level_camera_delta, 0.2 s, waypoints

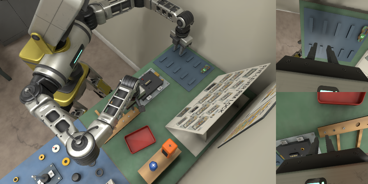R -67 835 372, 1 100 0, -75 1 -67, 23. L 173 816 692, -1 100 1, 62 2 -78, 32. Base. Camera 896, -5 88 47, 100 6 0

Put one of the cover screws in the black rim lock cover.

R494514489500499501497 L500500500499499499500 B500500500
